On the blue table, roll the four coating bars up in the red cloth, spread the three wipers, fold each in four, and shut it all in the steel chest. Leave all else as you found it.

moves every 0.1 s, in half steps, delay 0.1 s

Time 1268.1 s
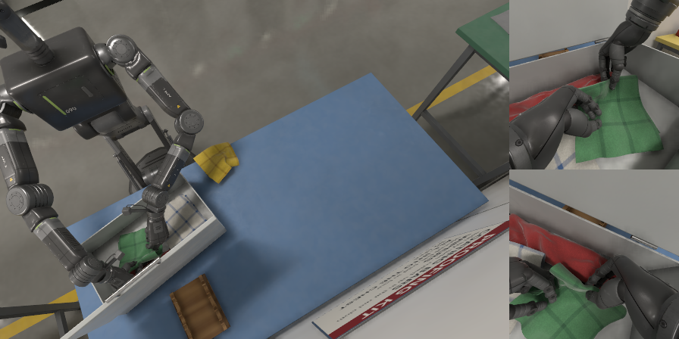C567 R376782270498588548555541427000t515533625i524549625m506548626r490542558l478541553e308715319 L382785293447583480458494591004t515463625i524444625m506444625r490460566l479461560e426736399

L517492502
L517494502
L516494500
L516492500
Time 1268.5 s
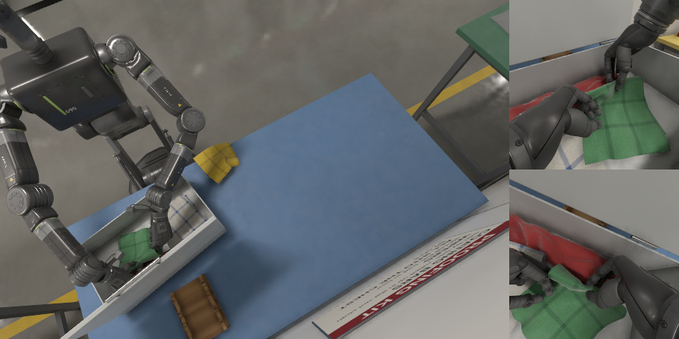C567 R376782270498588548555541427000t515533625i524549625m506548626r490542558l478541553e308715319 L386784293447583480458494590004t515463625i524444625m506444625r490460566l479461560e428735400

L516492500
L516492500
L513492500
L510494501
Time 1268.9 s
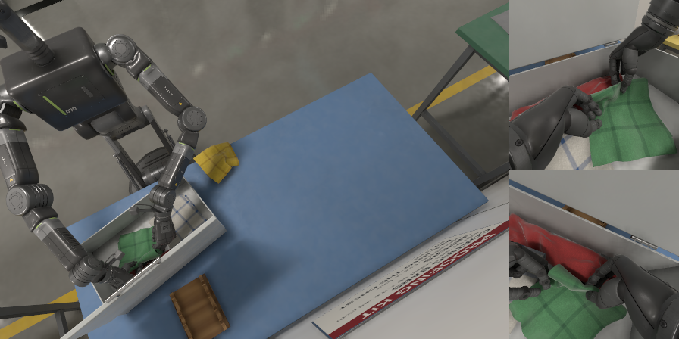C567 R376782270498588548555541427000t515533625i524549625m506548626r490542558l478541553e308715319 L389783293447583480458494591004t515463625i524444625m506444625r490460566l479461560e429734400

hold
hold
hold
R499496502496500499500t501507498i499497499m500497498r500500501l500500501 L499492504
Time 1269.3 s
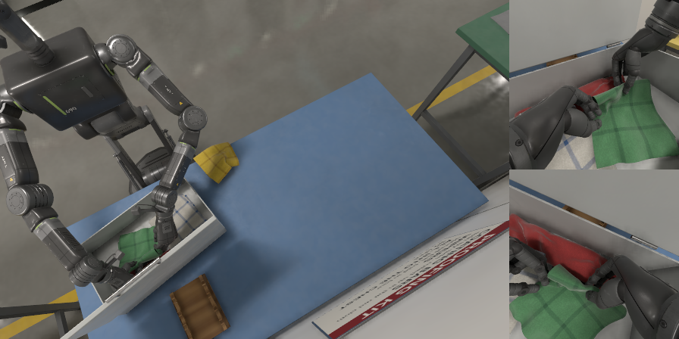C567 R376782270498588548555541427000t515533625i524549625m506548626r490542558l478541553e308715319 L390783293447583480458495590004t515463625i524444625m506444625r490460566l479461560e429733400

R500496500493500496500t501503499i500504501m501505499r500498503 L501486508500500497500
R500496500491500495500t501498499i500512501m501514500r500497504l501499506 L502482510
R502494501491500495500t500496500i500514501m500515500r500498504 L501484508501500498500
R500494500491500495500t500495500i500514500m500511500r500500502 L502484507501500498500
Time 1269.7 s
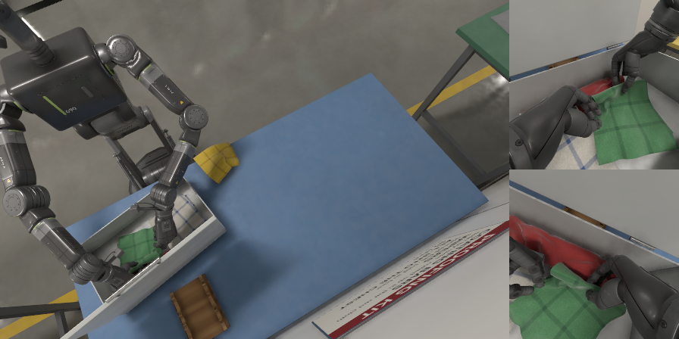C567 R376781270501590543556535425012t515532624i524559626m507560626r490539562l479540558e303716318 L391780294448583481458495590004t515463625i524444625m506444625r490460566l479461560e431733401

R502496501491500495500i500506499r500500502 L502484507
R502498501491500495500r500500502l500500501 L503484508501500498500
R503496500491498495500i500499500 L502484510501500498500
R501494498491498495500 L502482510500500497500
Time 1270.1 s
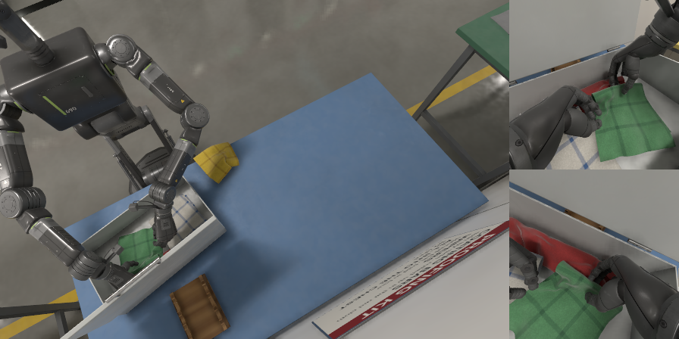C567 R377781269504593537558528424021t515529624i524565625m507565626r490539565l479539559e299718317 L392777295449584481458494590004t515463625i524444625m506444625r490460566l479461560e432731402

R501494498490500496500t500497500i500502500m500502500r500501501e487498497 L501482508500500497500
R503496500488500495500t500492500i500508500m500507500 L501476514501500496500
R503494497487500494500 L501470520502498494500
R503494497488500492500 L502468523504496493500
